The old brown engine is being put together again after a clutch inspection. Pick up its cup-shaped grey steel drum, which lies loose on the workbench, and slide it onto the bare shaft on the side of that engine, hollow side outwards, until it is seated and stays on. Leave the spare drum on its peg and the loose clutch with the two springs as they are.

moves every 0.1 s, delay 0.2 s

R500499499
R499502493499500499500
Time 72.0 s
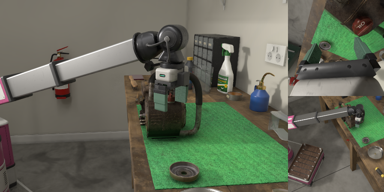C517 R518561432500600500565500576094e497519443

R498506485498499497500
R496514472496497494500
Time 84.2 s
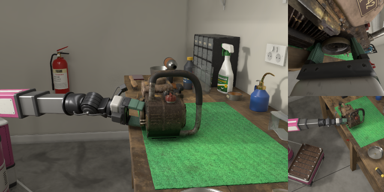C517 R498581468596515478503412453075e428576489

R498499500
hold
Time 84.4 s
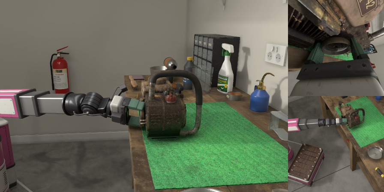C517 R498581468596515478503412453075e428576489

hold
R499499500500500500510
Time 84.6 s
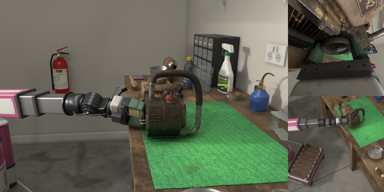C517 R498581468596515478503412453075e428576489

hold
R500499500
R499499499
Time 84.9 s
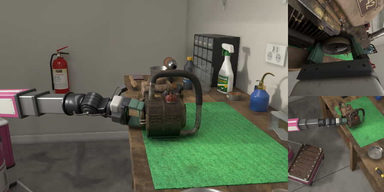C517 R498581468596515478503412453085e428576489

R492499499
R483497498500500500509
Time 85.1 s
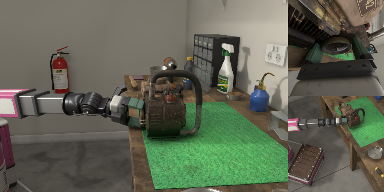C517 R498581468596515478503412453085e428576489

R473490498
R466482497
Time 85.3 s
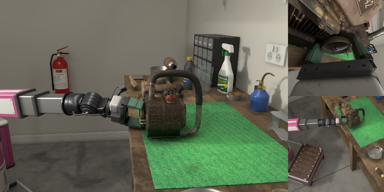C517 R496581468596515478503412453094e425576489

R466474498
R470470497
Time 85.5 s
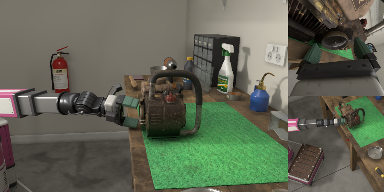C517 R489579468596515478503412453094e418573489

R478474497
R485481498
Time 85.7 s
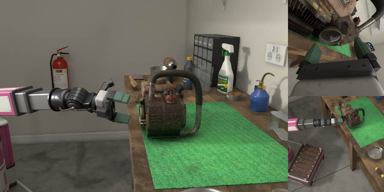C517 R482573467596515478503412453094e412568489

R493490499
hold
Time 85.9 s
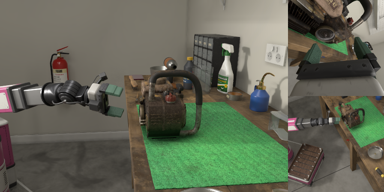C517 R478568467596515478503412453094e408565489

R500499500
hold
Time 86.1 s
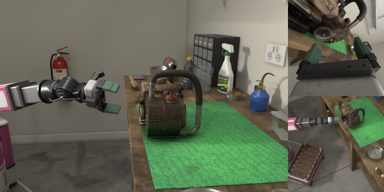C517 R477566467596515478503412453094e408564489

hold
hold
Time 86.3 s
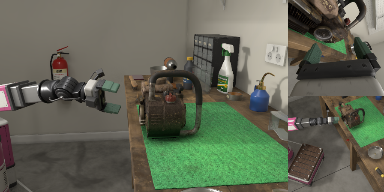C517 R477566467596515478503412453094e408564489

hold
hold
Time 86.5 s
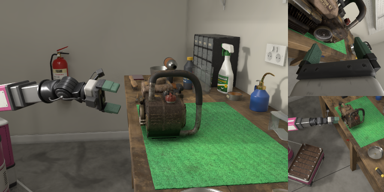C517 R477566467596515478503412453094e408564489

hold
hold
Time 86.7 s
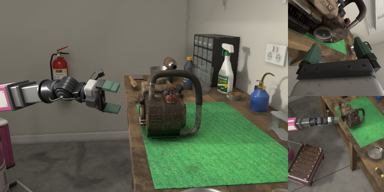C517 R477566467596515478503412453094e408564489

hold
hold
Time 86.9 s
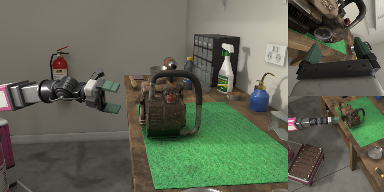C517 R477566467596515478503412453094e408564489

done
